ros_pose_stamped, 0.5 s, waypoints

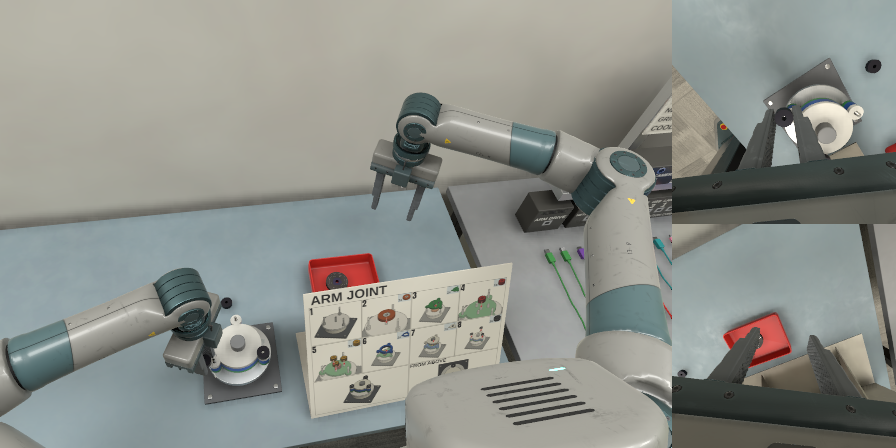R 647 -219 228, 0 0 -100, -59 -80 0, 68. L 450 227 126, -1 0 -100, 86 -51 0, 25. Base. Camera 59 170 1079, 54 -24 -80, -29 -95 9
right_pose: {position: {x: 0.6465, y: -0.2191, z: 0.2283}, orientation: {x: 0.950, y: -0.313, z: 0.001, w: 0.001}}
right_gripper: {position: 0.0685}
left_pose: {position: {x: 0.4495, y: 0.2272, z: 0.1258}, orientation: {x: 0.868, y: 0.496, z: -0.004, w: 0.000}}
left_gripper: {position: 0.0247}
base: {forward: 0.0000, left: 0.0000, turn_left: 0.000}

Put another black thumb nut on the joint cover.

right_pose: {position: {x: 0.6462, y: -0.2195, z: 0.2284}, orientation: {x: 0.950, y: -0.313, z: 0.001, w: 0.000}}
left_pose: {position: {x: 0.4550, y: 0.2109, z: 0.1258}, orientation: {x: 0.796, y: 0.606, z: 0.002, w: -0.001}}
left_gripper: {position: 0.0000}
base: {forward: -0.0002, left: 0.0003, turn_left: 0.000}
